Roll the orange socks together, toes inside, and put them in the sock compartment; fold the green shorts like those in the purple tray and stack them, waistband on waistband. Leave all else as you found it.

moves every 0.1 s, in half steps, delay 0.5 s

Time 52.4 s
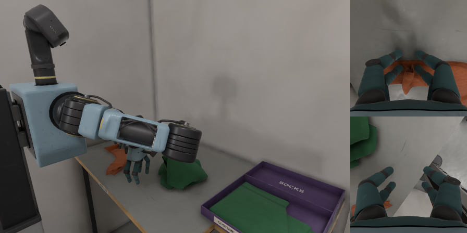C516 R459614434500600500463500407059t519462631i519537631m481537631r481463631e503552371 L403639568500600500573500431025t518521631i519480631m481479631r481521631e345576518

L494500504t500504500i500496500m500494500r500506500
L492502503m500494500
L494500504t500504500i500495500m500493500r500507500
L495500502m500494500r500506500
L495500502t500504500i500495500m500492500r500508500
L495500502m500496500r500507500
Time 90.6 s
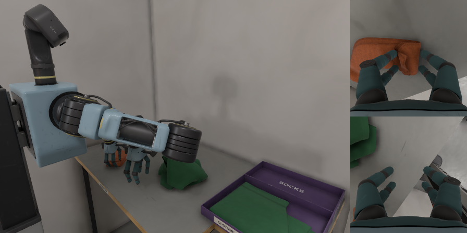C516 R459614434500600500463500407059t519462631i519537631m481537631r481463631e503552371 L411636506502598520489521403045t519531631i519470631m481470631r481531631e335580512

hold
Lt500498500i500502500m500502500r500498500
L499500502t500494499i500509499m500509499r500491499
Lt500499499i500501500m500501500r500499500
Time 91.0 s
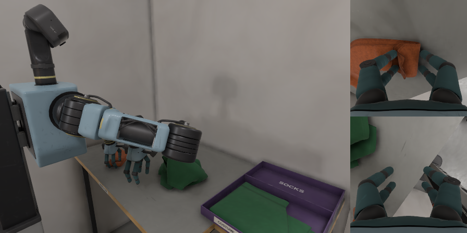C516 R459614434500600500463500407059t519462631i519537631m481537631r481463631e503552371 L411638506502598518489518402044t519530631i519470631m481470631r481531631e335580512

L500500504t500493498i500509498m500509498r500491498
L500498504497500501500t500488497i500517495m500517495r500483495e503494508
L500498504493500501500t500484496i500522493m500522493r500478493
L500498504490500503500t500487497i500519494m500519494r500482494
L500496506487500501500t500493499i500509498m500509498r500492498
L500494506484500502500t500497500i500504500m500504500r500495500
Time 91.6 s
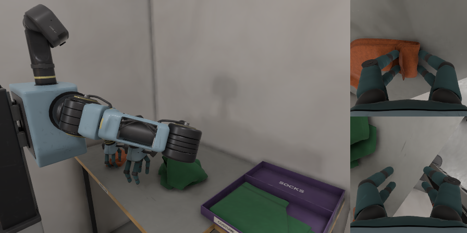C516 R459614434500600500463500407059t519462631i519537631m481537631r481463631e503552371 L411638506502598518489518402037t519527630i519474630m481474630r481527630e335580512

L500494506482500501500t500501501i500498501m500499501r500500501
L500494506481500503500t500505502i500493503m500493503r500505503
L500496506480500503500t500506503i500490504m500491504r500508504
L500496506478500502500t500503502i500493503m500494503r500506503
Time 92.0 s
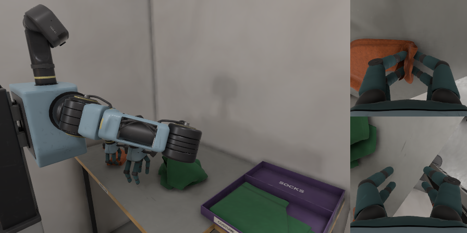C516 R459614434500600500463500407059t519462631i519537631m481537631r481463631e503552371 L411638507501599514489514402006t519513627i519491626m481490626r481511626e335579513

L500496506478500502500i500499501m500500501r500500501
L500494506478500502500t500494498i500509497m500509497r500491497
L501496509478500502500t500489496i500517494m500517493r500483493
L501496509478500502500t500486494i500521491m500521490r500479490
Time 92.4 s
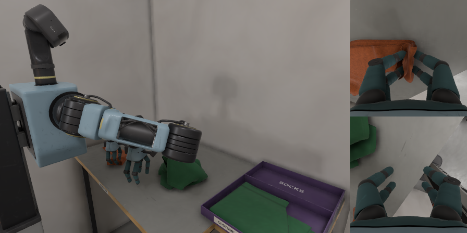C516 R459614434500600500463500407059t519462631i519537631m481537631r481463631e503552371 L411637508500600504489504401013t519516630i519487629m481486629r481514629e335578514

L501496509480500503500t500489495m500517492r500483492
L500496506480500503500t500490496i500515493m500516493
L500498506481500503500
L500498504484500502500r500483492
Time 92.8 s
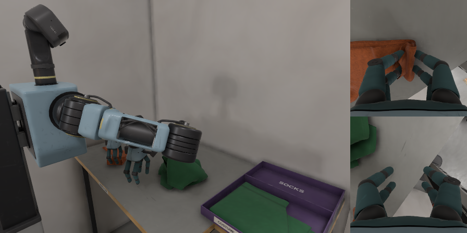C516 R459614434500600500463500407059t519462631i519537631m481537631r481463631e503552371 L411637509499600491489491401012t519516630i519487629m481487629r481513630e336577515

Lr500482492
hold
L498500499498500499500
Li500515493m500516492
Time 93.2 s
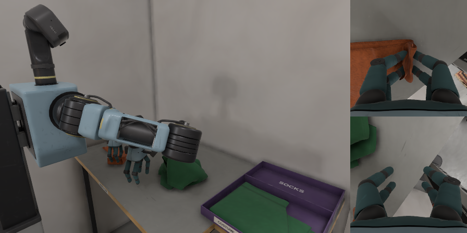C516 R459614434500600500463500407059t519462631i519537631m481537631r481463631e503552371 L412636511497598479489479403004t519512629i519491628m481491628r481511629e337577515

L498500499
Lt500489496
L499496502495500502500
L500490506488500502500
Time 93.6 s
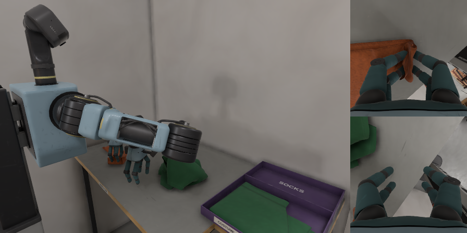C516 R459614434500600500463500407059t519462631i519537631m481537631r481463631e503552371 L412636511497596474489473404004t519512629i519492628m481491629r481511629e338577515

L501486509482500501500i500516493m500517492r500481491
L501484513480500503500
L500486515475500503500
L501488518473498504500t500488495i500516492
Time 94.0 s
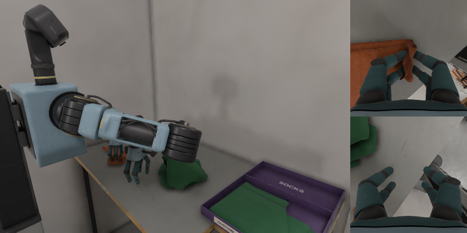C516 R459614434500600500463500407059t519462631i519537631m481537631r481463631e503552371 L412636511497596473489473404004t519512629i519492628m481491629r481511629e338577515

L501490520471496503500
L502494522471496503500
L501496524471496503500
L501498524471494503500
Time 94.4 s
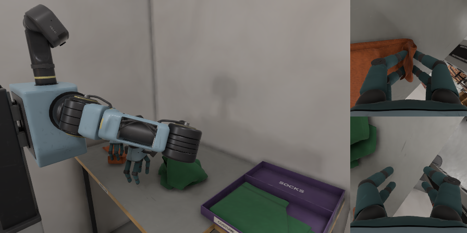C516 R459614434500600500463500407059t519462631i519537631m481537631r481463631e503552371 L412634513496593464490464407004t519513629i519492628m481491629r481511630e339577516

L499502523471494502500
L500506522474494500500
L500510522478496502500
L501512520480496503500
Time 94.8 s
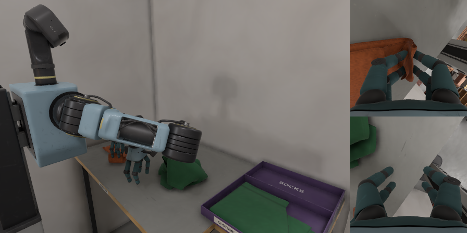C516 R459614434500600500463500407059t519462631i519537631m481537631r481463631e503552371 L412633516495586449492448415004t519513630i519492628m481492628r481512630e343578517

L499510513487496501500
hold
hold
L498498499500500500500
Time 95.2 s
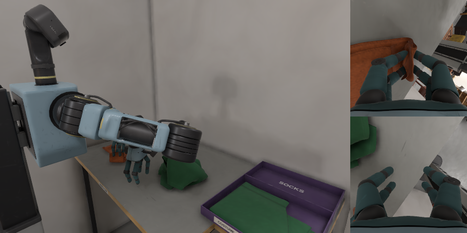C516 R459614434500600500463500407059t519462631i519537631m481537631r481463631e503552371 L412633520496576435495435424004t519513630i519492628m481492628r481512630e349578517

hold
hold
hold
L500498500504500500500t500485493i500519489m500520489r500475486
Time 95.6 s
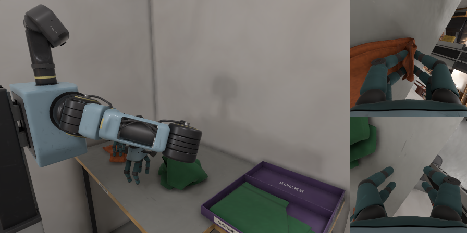C516 R459614434500600500463500407059t519462631i519537631m481537631r481463631e503552371 L412635522497571429497429429004t519513630i519492628m481493628r481512630e353579517

L498496499512500498500t500479489i500527483m500527483r500468479
L498496499516500498500t500482491i500524486m500524486r500471483
L498496499516500498500t500483492i500522488m500522487r500472484
L500498500515500500500t500487494i500515492m500515492r500479489
L501498503515500500500t500497499i500501500m500501500r500494497
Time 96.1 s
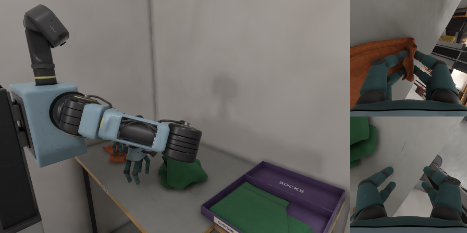C516 R459614434500600500463500407059t519462631i519537631m481537631r481463631e503552371 L412634522497571429497429429004t519513630i519493628m481493628r481512630e353579517

L500498504518500499500t500504501i500490502m500490502r500504500
L499498504520500499500t500508502i500486503m500486503r500509501
L498498506522500498500t500509502i500486503m500486503r500510501
L499498504524500499500t500507500i500491501m500490501r500508500
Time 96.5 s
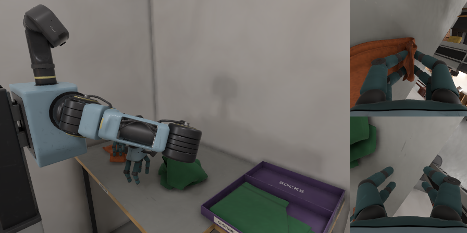C516 R459614434500600500463500407059t519462631i519537631m481537631r481463631e503552371 L412634522497576435496435424003t519513630i519493628m481493628r481512630e351578517

L500500506527500498500t500504500m500495500
L500500506529500498500t500503500i500497500m500497500r500504500
L500500506529500497500t500502500m500498500
L499500504531500497500t500502500i500498500m500498500
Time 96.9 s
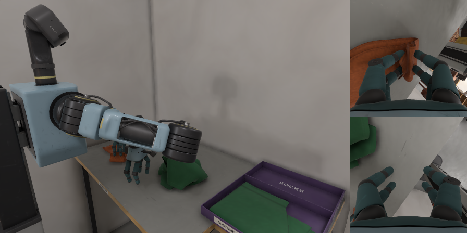C516 R459614434500600500463500407059t519462631i519537631m481537631r481463631e503552371 L412634524497582443496443418019t519518631i519483630m481483631r481517631e348578517

L499500504531500497500
L499500502533500498500
L499500502533500498500
L501500498533500498500
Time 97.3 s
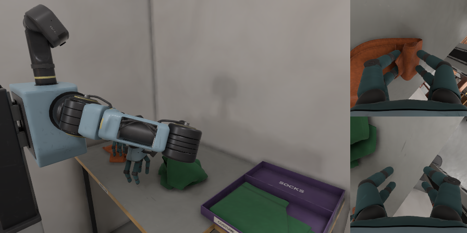C516 R459614434500600500463500407059t519462631i519537631m481537631r481463631e503552371 L413634525498590456496456410031t519524631i519476631m481476631r481524631e345577518

L499502497536500497500
L500502496533500498500
L499502497524500499500
L499500497
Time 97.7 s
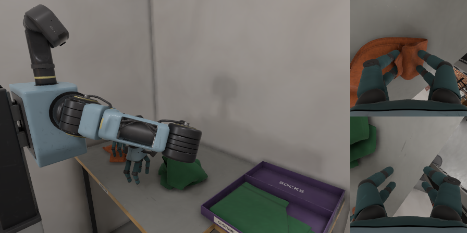C516 R459614434500600500463500407059t519462631i519537631m481537631r481463631e503552371 L413635526499596474496474404034t519525631i519475631m481475631r481525631e341575518

hold
hold
hold
hold
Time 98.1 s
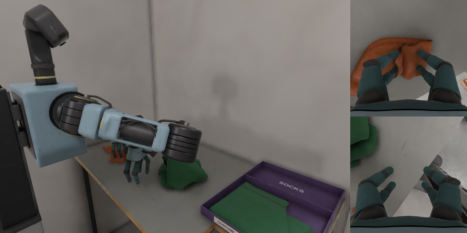C516 R459614434500600500463500407059t519462631i519537631m481537631r481463631e503552371 L413635527500600493495493400034t519525631i519475631m481475631r481525631e338575517

L499490497503500499500
L499482497507500499500t500501500i500499500m500499500r500501500
L497474497512500498500
L497472492513500499500t500503500i500497500m500497500r500503500e494486509
L497470486520500499500r500503500
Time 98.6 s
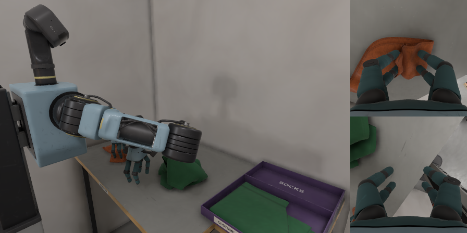C516 R459614434500600500463500407059t519462631i519537631m481537631r481463631e503552371 L413635527500600496495496400034t519525631i519475631m481475631r481525631e337575517

L497470480524500499500t500504500i500495500m500496500r500505500
L498476473529500498500
L497482471529500498500t500504500i500496500m500496500r500504500
L498490471524500499500i500497500r500503500
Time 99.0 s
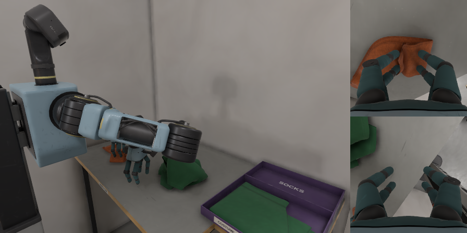C516 R459614434500600500463500407059t519462631i519537631m481537631r481463631e503552371 L412633526500600500495500400036t519526631i519474631m481474631r481526631e336574517

L497498475518500499500t500503500i500496500m500496500r500504500
L498506478513500499500i500497500
L499510482511500500500t500502500
L499508487
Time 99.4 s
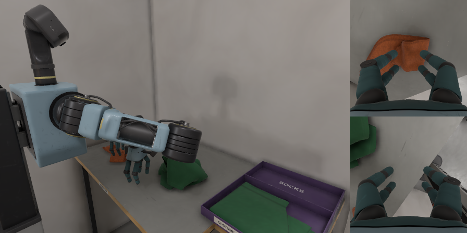C516 R459614434500600500463500407059t519462631i519537631m481537631r481463631e503552371 L412628524501599514495514401044t519530631i519470631m481470631r481530631e335572518

hold
hold
hold
hold
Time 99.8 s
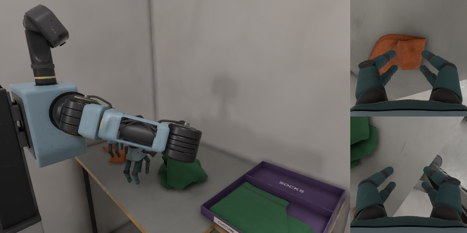C516 R459614434500600500463500407059t519462631i519537631m481537631r481463631e503552371 L412628520502597524496524403051t519533631i519466631m481467631r481534631e335574517

L497500501498500499500t500502500i500498500m500498500r500502500
L499500504498498499500t500504500i500496500m500496500r500504500
L498500506496498500500t500503500
L498500506496498500500t500504500i500496500m500495500r500504500
L498500506494498500500i500497500r500503500
L498502506494498500500t500504500i500495500m500495500r500505500
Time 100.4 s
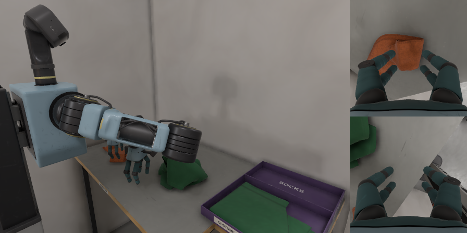C516 R459614434500600500463500407059t519462631i519537631m481537631r481463631e503552371 L412629519501596526495526404052t519534631i519466631m481466631r481534631e336575517

L496502505494498500500t500503500
L498502506494498500500t500505500i500494500m500495500r500506500
L498502506494498500500i500496500m500496500r500504500
L497504507493498501500t500505500i500494500m500494500r500506500
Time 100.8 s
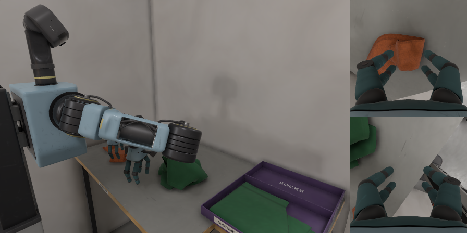C516 R459614434500600500463500407059t519462631i519537631m481537631r481463631e503552371 L412629520501597524496524403059t519538631i519462631m481463631r481538631e336575517

L497504507493498501500t500504500i500496500r500504500
L497506507491498501500t500505500i500494500m500494500r500506500
L499506508492498499500i500496500r500504500
L499506508492498499500t500505500i500495500m500494500r500505500
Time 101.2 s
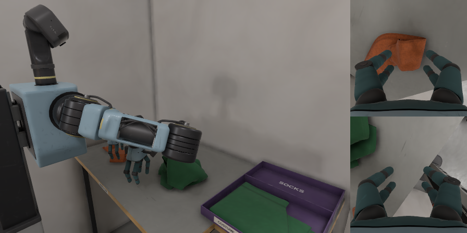C516 R459614434500600500463500407059t519462631i519537631m481537631r481463631e503552371 L412630521501598521497521402068t519542631i519458631m481458631r481542631e335574517

L498506510494500500500i500496500m500496500r500504500
L498508510494500500500t500505500i500495500m500495500r500505500
L498510510494500500500i500496500r500504500
L499514508494500500500t500505500i500495500m500495500r500505500
